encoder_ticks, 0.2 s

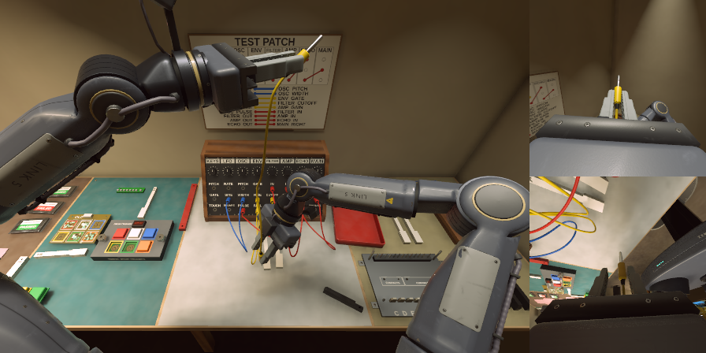R joints 21 51 60 102 148 -61 112, 385 10 182, -26 46 -85, -87 -50 0, 35. L joints 43 35 113 95 137 -26 3, 407 -36 643, 42 -91 3, -91 -42 0, 12. Torso joints 546. Base. Head 0 42. Camera 57 0 746, 74 0 -67, 0 -100 0
2287,2626,2730,3213,3731,1350,3326,35,2536,2443,3336,3125,3608,1753,2079,12,546,0,0,2048,2047,2526

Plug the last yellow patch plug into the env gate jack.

2281,2630,2732,3219,3729,1361,3337,15,2537,2443,3336,3126,3608,1753,2079,0,546,0,0,2048,2045,2526
